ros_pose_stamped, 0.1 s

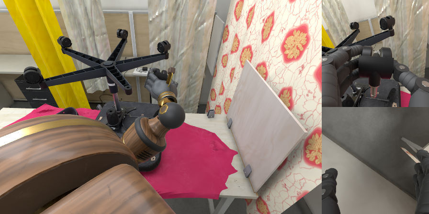R 434 -371 549, 0 0 -100, 0 100 0, 126, tips 0 -75 145, 23 74 147, 0 74 147, -23 74 147. L 493 491 480, 55 83 -4, 78 -54 -31, 40, tips 0 30 144, 23 -28 146, 0 -28 146, -23 -28 146. Camera 108 62 814, 51 56 -65, 74 -67 0
right_pose: {position: {x: 0.4344, y: -0.3712, z: 0.5490}, orientation: {x: 0.000, y: 1.000, z: 0.002, w: 0.000}}
right_gripper: {position: 0.1261}
right_thumb: {thumb_x: 0.0000, thumb_y: -0.0753, thumb_z: 0.1451}
right_index: {index_x: 0.0230, index_y: 0.0736, index_z: 0.1467}
right_middle: {middle_x: 0.0000, middle_y: 0.0736, middle_z: 0.1467}
right_ring: {ring_x: -0.0230, ring_y: 0.0736, ring_z: 0.1467}
left_pose: {position: {x: 0.4935, y: 0.4908, z: 0.4795}, orientation: {x: -0.682, y: -0.236, z: -0.551, w: 0.419}}
left_gripper: {position: 0.0396}
left_thumb: {thumb_x: 0.0000, thumb_y: 0.0297, thumb_z: 0.1442}
left_index: {index_x: 0.0230, index_y: -0.0278, index_z: 0.1463}
left_middle: {middle_x: 0.0000, middle_y: -0.0276, middle_z: 0.1462}
left_ring: {ring_x: -0.0230, ring_y: -0.0283, ring_z: 0.1463}

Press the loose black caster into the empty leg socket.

right_pose: {position: {x: 0.4343, y: -0.3709, z: 0.5492}, orientation: {x: 0.000, y: 1.000, z: 0.002, w: 0.001}}
left_pose: {position: {x: 0.4539, y: 0.5134, z: 0.5165}, orientation: {x: -0.599, y: -0.304, z: -0.568, w: 0.476}}
left_gripper: {position: 0.0251}
left_thumb: {thumb_x: 0.0000, thumb_y: -0.0026, thumb_z: 0.1310}
left_index: {index_x: 0.0230, index_y: -0.0091, index_z: 0.1405}
left_middle: {middle_x: 0.0000, middle_y: -0.0096, middle_z: 0.1412}
left_ring: {ring_x: -0.0230, ring_y: -0.0094, ring_z: 0.1412}
